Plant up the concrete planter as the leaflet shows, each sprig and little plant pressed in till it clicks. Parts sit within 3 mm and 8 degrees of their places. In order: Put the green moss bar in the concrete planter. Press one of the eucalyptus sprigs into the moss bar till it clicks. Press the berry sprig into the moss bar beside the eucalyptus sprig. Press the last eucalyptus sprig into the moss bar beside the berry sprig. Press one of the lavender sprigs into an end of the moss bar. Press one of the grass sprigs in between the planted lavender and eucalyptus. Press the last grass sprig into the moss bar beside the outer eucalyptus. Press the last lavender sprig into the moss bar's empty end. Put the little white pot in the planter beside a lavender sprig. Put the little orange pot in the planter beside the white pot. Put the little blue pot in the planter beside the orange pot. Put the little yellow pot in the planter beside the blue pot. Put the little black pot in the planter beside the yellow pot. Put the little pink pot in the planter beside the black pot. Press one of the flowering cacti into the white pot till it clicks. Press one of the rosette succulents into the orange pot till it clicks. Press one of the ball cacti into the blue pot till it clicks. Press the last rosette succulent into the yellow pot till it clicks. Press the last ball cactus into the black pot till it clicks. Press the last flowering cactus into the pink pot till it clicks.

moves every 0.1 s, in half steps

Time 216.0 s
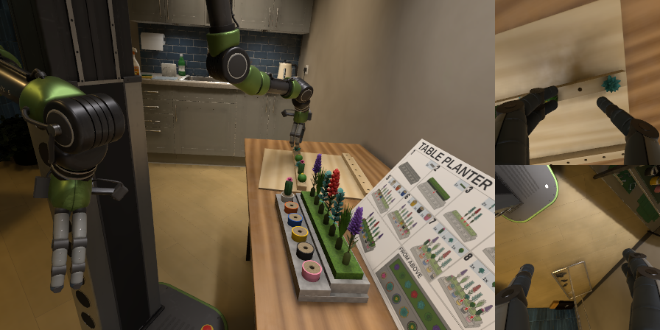C524 R430587335491593465561478424126t500425646i512574647m488574647e373500374 L562594530500600499545501589057t500538646i512463647m488463647e487516462

L524516610502496500500
L518512582
L510506548
L504500524
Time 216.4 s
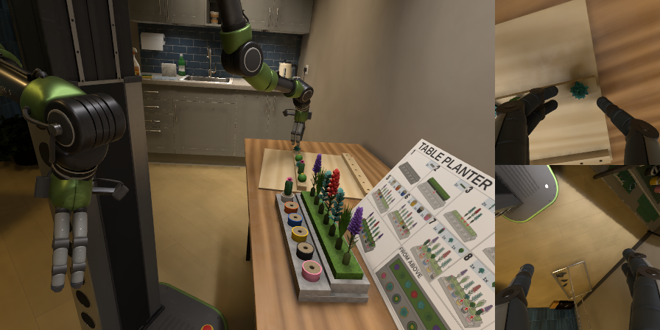C524 R430587335490593465561478424126t500425646i512574647m488574647e373500374 L565596544500600499543501590057t500538646i512463647m488463647e497512473

hold
hold
hold
hold
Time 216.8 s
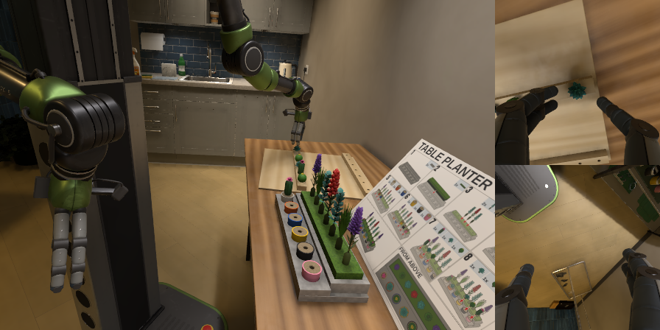C524 R430587335490593465561478424126t500425646i512574647m488574647e373500374 L565596544500600499543501590057t500538646i512463647m488463647e498511474

L498518498t500495500i500505500m500505500
L500536498502500498500
L500546496t500495500i500505500m500505500
L500546496t500494500i500505500m500505500
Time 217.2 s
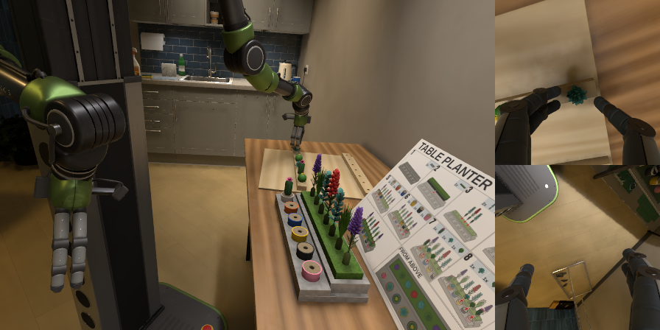C524 R430587335490593465561478424126t500425646i512574647m488574647e373500374 L565601544500600500543500590049t500533646i512468647m488467647e499510475

L500532498t500494500i500505500m500505500
L498516498t500494500i500505500m500506500
Lt500494500i500505500m500506500
Lt500494500i500505500m500506500
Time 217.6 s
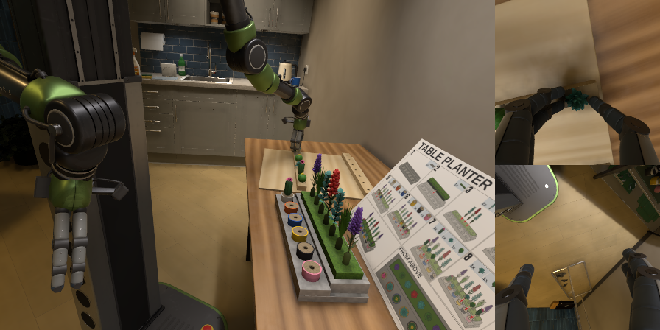C524 R430587335490593465561478424126t500425646i512574647m488574647e373500374 L565605544500600500544500590036t500526646i512473647m488474647e501509476

Lt500494500i500505500m500506500
Lt500499500i500505500m500506500
Li500505500m500501499
Lt500493498i500503499m500504499
